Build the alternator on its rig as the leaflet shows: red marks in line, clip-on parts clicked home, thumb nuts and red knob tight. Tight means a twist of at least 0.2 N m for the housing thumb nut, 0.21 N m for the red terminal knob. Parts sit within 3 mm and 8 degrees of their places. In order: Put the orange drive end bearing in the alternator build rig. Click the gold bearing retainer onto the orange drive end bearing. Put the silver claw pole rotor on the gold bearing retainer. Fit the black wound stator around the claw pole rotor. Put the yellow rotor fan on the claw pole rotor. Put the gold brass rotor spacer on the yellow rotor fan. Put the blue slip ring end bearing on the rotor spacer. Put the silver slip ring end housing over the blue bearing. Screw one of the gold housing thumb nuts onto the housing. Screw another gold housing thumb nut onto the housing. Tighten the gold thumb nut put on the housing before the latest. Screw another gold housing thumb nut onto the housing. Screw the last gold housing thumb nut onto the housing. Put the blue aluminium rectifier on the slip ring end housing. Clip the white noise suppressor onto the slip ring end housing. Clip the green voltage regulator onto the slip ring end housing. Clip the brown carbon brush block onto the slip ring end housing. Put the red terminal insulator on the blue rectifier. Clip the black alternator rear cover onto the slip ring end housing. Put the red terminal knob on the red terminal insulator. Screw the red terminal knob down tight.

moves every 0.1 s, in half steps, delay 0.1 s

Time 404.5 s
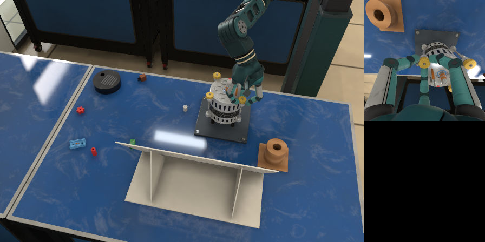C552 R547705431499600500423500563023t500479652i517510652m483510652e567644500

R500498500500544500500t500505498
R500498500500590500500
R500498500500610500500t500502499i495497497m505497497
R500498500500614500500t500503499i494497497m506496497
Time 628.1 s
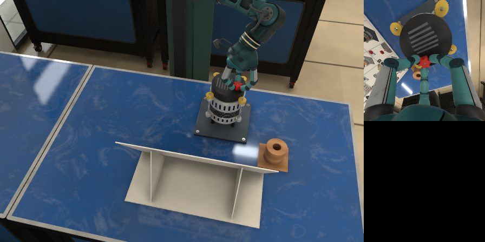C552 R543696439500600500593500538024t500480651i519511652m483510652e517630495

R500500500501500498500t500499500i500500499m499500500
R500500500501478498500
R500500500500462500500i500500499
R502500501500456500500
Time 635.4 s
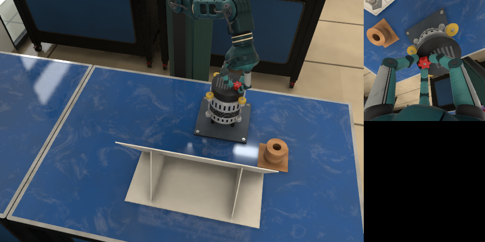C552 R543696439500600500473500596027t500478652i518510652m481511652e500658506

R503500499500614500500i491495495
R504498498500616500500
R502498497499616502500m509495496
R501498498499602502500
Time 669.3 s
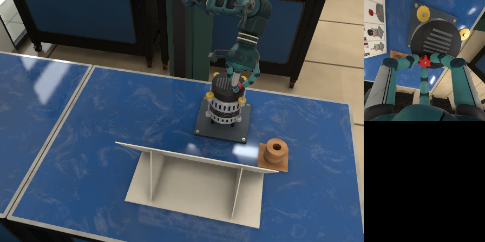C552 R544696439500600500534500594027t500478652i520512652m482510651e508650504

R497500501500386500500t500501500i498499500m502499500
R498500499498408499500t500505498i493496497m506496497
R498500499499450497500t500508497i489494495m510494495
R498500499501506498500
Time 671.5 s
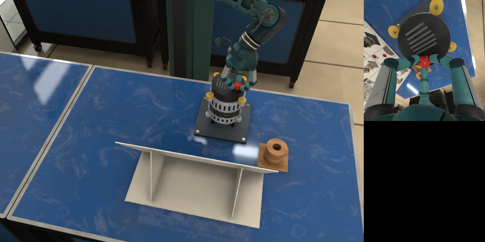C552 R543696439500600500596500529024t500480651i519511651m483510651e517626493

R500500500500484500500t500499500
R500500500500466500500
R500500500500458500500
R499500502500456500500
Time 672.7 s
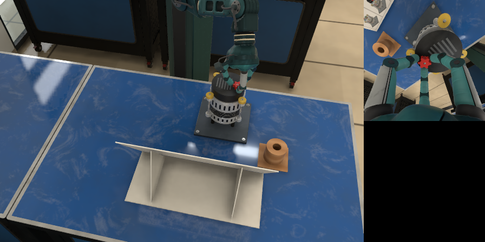C552 R543696439499600500485500599027t500478652i520512652m482511652e503656506

R498500499499472497500t500507497i491495496m510494495
R497500501501532498500
R498500499502582501500t500505498i491495496
R500500500502606501500
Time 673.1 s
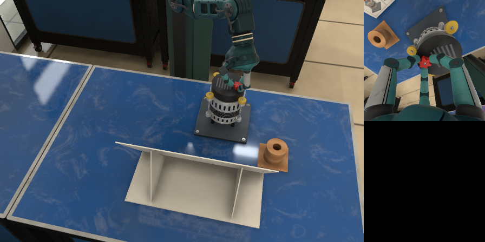C552 R543696439500600500480500598024t500481651i518510651m482510652e500658506

R500500500500614500500t500504498i493497497m509495496
R500500500500616500500t500505497i492496496m510494495
R501498498499614502500t500504498i494497497m508496496
R501498498499592502500t500504499i495498498m507496497
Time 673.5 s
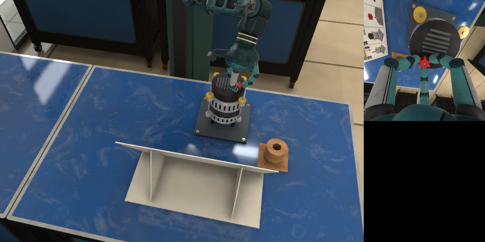C552 R543696439501600500558499582024t500480651i518511651m483510652e509649503

R498498499499562502500t500503499m505497498
R498498499500546500500t500504498i493497497m506497497
R500498500500542500500t500505498i492496497m507496497
R500500500500540500500t500506498i491495496m509495496
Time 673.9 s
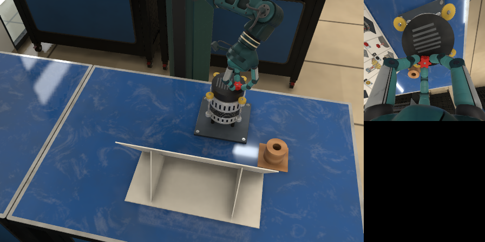C552 R543696439500600500588500547025t500480651i519511651m483510652e514637498

R500500500500534500500t500504498i494497497m506497497
R499498502500520500500t500501500i498499500m501500500
R499498502500502500500t500499500i501500500m498501500
R500500500501478498500
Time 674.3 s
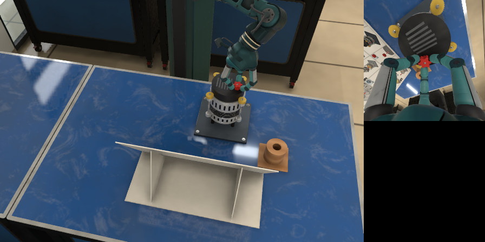C552 R543696439500600499596500529026t500479652i520511652m483510652e517626493

R500500500503462499500
R499500502500456500500
R500500500499454502500
R499502502500446500500
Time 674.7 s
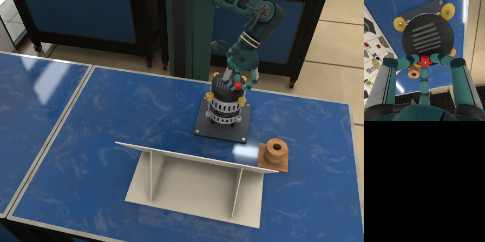C552 R543696439500600500584500554028t500478652i521512652m482511651e515636497

R500500500500422500500
R499502502500398500500
R499500502500388500500
R497500501500386500500t500498501i502501501m501499501
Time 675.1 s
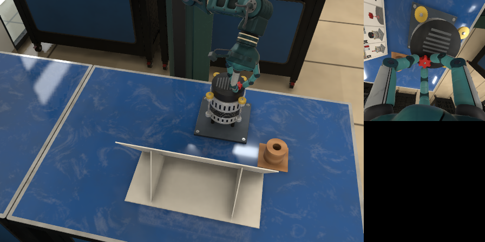C552 R543696439500600501538500592028t500478652i520512652m482511651e509649503

R498500499498386499500m502499501
R498500499498400499500t500499500i500500501m499500500
R498500499500442500500t500504499i495497498m504498498
R498500499501494498500t500507498i490494496m508495496
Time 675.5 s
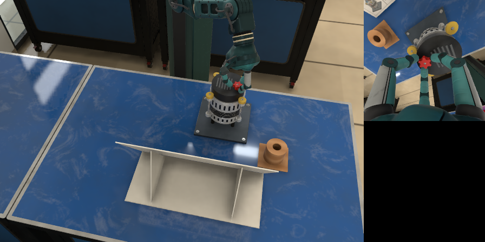C552 R543696439499600499465501594030t500477652i521512653m481511653e500658506

R499500502501554498500t500508497i490494495m511494495
R499500502500594500500t500503498i494497497m508496496
R500500500500612500500i496498499m506496497
R501500498500616500500t500504498i496498498
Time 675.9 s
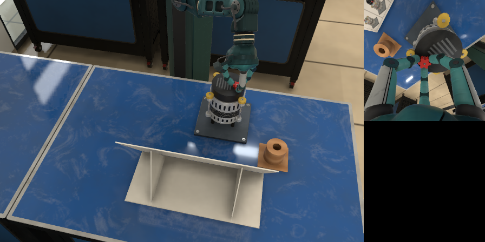C552 R543696439500600500497500600024t500480651i518510651m482510652e503656506

R501500498500616500500t500506498i494497497m508495496
R501498498499606502500i493496497
R500498500499580502500
R500498500500554500500t500503499i495497498m504497498
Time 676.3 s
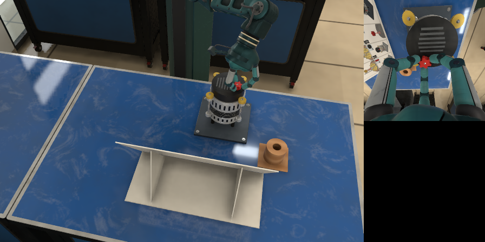C552 R543696439500600500576500565024t500480651i519511651m483510651e512644501

R500498500500542500500i494496497m505497498
R500500500500540500500t500505498i493495496m506496497
R501500498500540500500i491494496m508495497
R500498500503530499500i491494496
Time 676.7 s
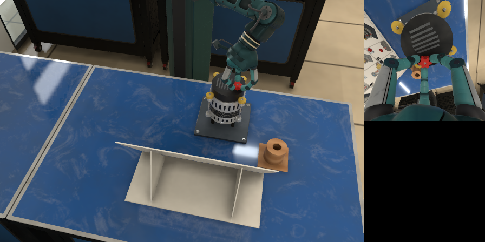C552 R543696439500600499591500542025t500480651i519511651m483510651e516633496

R499498502500514500500t500506497i491494496m506496497
R499498502500504500500i491494496
Ri491494496
hold
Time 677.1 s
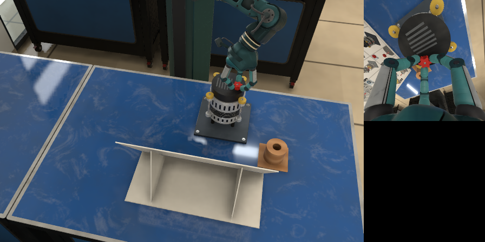C552 R543696439500600500596500529024t500480651i519511651m483510651e517625493

Ri492494496
Rt500503499i496497498m503498499
Rt500499500i501500500m500500501
R502500501500488500500m499500500
R502500501500470500500
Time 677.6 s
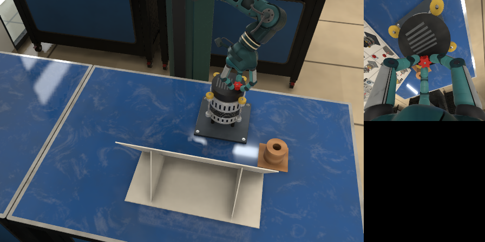C552 R543695439500600500596500530026t500479651i520512652m483510652e517625493

R500502500500458500500
R499500502500454500500
R499500502500454500500
R500500500500438500500
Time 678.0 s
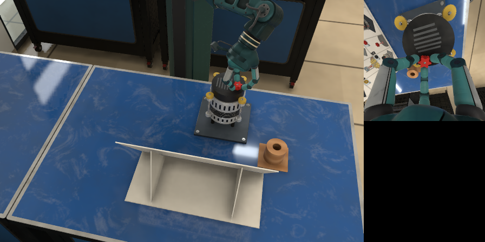C552 R543696439500600500582500557027t500478651i520512652m482510652e514637498

R500502500500412500500
R499502502500392500500
R497500501500386500500t500498501i501501501m499501501
R497500501498386499500t500500501i499499500m501499500
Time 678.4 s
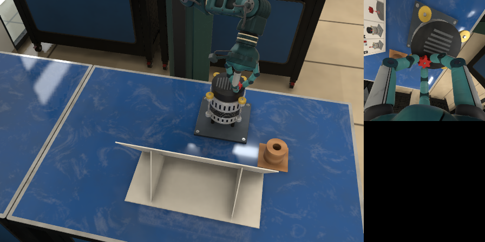C552 R544696439500600501530500595027t500478651i520512652m482510652e508651504

R498500499498386499500t500503499i494497498m506497498
R498500499500416500500t500507497i490494495m510494495
R498500499500460500500i491495496
R498500499501520498500
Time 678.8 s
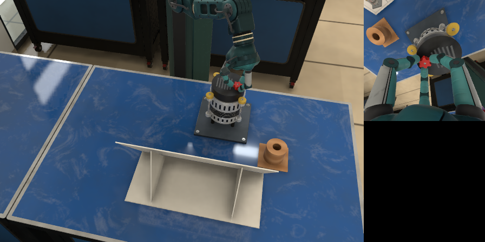C552 R543696439499600500463500593024t500480651i519511651m483510652e500658506

R498500499501574498500
R498500499500604500500
R500498500500614500500
R501498498500614500500
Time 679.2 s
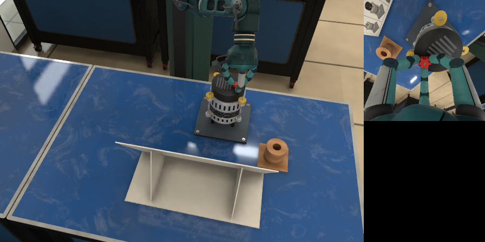C552 R543696439500600500506500600024t500480651i518510651m483510651e504656506

R501500498501614503500i493496497
R499498497501596503500
R498498499499568502500
R498498499500548500500
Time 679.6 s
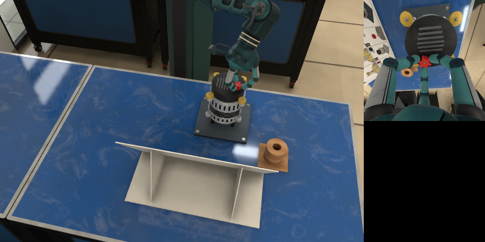C552 R543696439500600500578500562024t500480651i519511651m483510651e513642500

R500498500500542500500i492495496
R500500500500542500500
R500500500500538500500t500504499i493496497m506496498
R499498502500524500500t500501499i497499499m501499499
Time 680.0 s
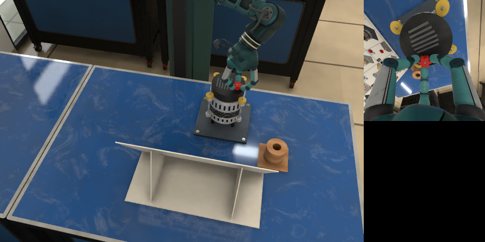C552 R543696439500600500593500535024t500480651i519511651m484509651e516631495

R499498502500506500500t500499500i500500501m499501500
R499500502500482500500i500500499
R500500500500464500500t500501500i500500499
R499502502500456500500
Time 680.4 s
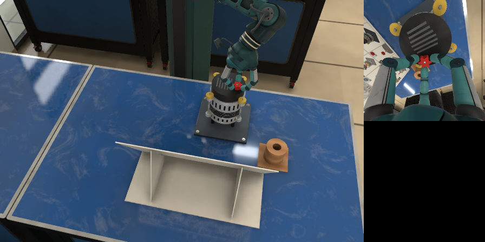C552 R543696439500600499593500537027t500478651i520512652m483510651e517628494

R499500502500454500500i499499500
R499500502500450500500
R500500500500426500500i498499500
R499502502500402500500t500501499
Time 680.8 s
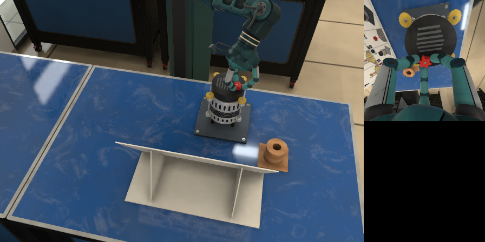C552 R543696439500600500573500568027t500479651i520512652m482510651e513641500

R497502501500388500500
R497500501500386500500t500499501m499501501
R498500499500386500500t500502500i496498498m504498499
R498500499500394500500t500506498i492495496m508495496
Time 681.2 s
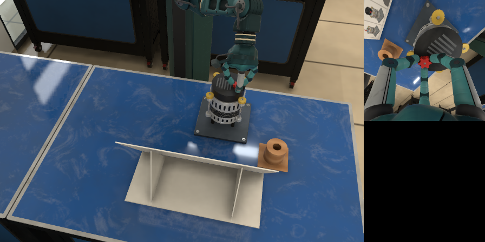C552 R543696439500600500502500600028t500478652i520511652m481511652e505655506

R498500499498432499500t500507497i491495496m510494495
R498500499499482497500m509495496
R500500500501542498500
R500500500503588499500
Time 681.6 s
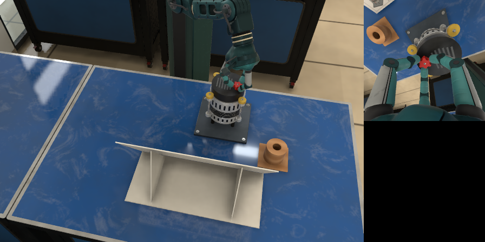C552 R543696439500600500467500595024t500481651i518510651m482510651e499659507

R500500500502610501500
R500500500499616502500
R500500500499616502500
R501498498499610502500
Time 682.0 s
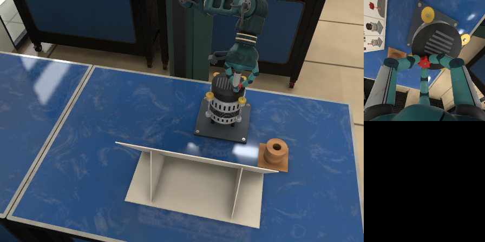C552 R543696439500600500534499594024t500480651i518510651m483510651e507652505

R500498500499586502500
R500498500500558500500
R500498500500544500500
R500498500500540500500
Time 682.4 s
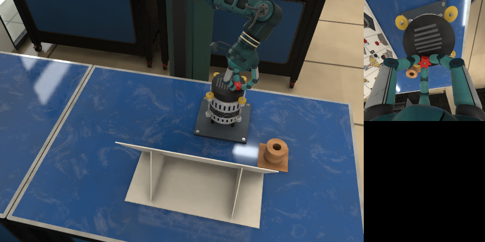C552 R543696439500600500583500556024t500480651i518511651m483510651e514639499

R501500498500540500500
R500500500501534498500
R499498502500518500500i490494496m507496497
R499498502500506500500
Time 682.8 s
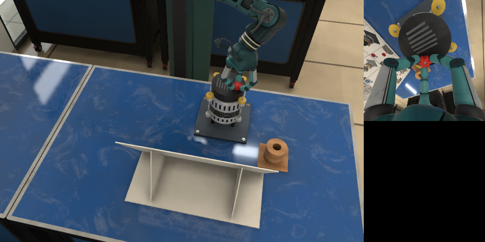C552 R543696439500600500595500531024t500480651i519511651m484509651e517626493

hold
hold
Rt500503499i495497498m504498498
R500500500500496500500t500501500i499500500m501500500
R500500500500480500500t500499500i501500500m499500500
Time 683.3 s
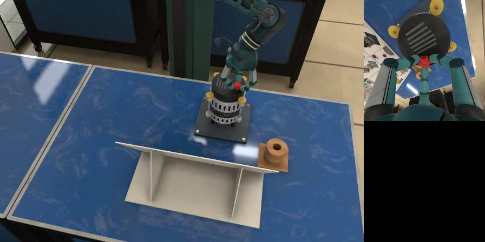C552 R543696439500600500596500529025t500480651i519511652m483510651e517625493

R500500500500464500500
R502500501500456500500
R499500502500456500500
R499502502500450500500
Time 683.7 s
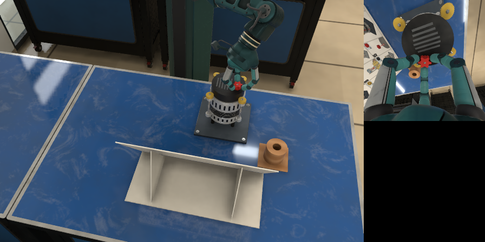C552 R543696439500600500587500549027t500478651i520512652m482510652e515636497

R500502500500426500500
R500500500500402500500
R497500501500390500500
R497500501500386500500t500497501i501501500m501500501
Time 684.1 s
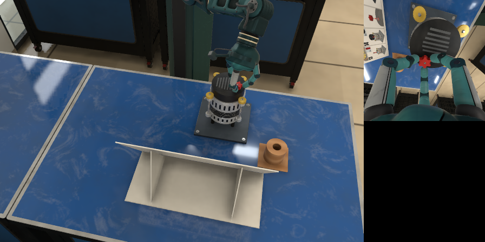C552 R544696439500600500551500586027t500478651i520512652m482510652e509649503

R497500501500386500500t500501500i497498499m502499499
R498500499498394499500t500504499i493496497m507496497
R498500499498432499500t500508497i489494496m510494495
R498500499501482498500
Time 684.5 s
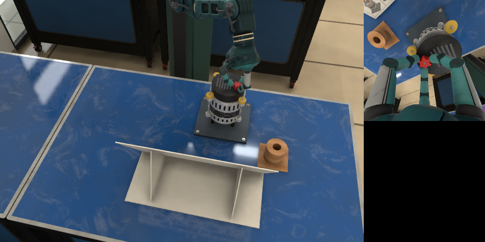C552 R543696439499600500473500596026t500479651i519511651m482510652e501658506

R498500499503544499500t500505498
R498500499502590501500
R500500500500610500500
R501500498498614499500i492496496
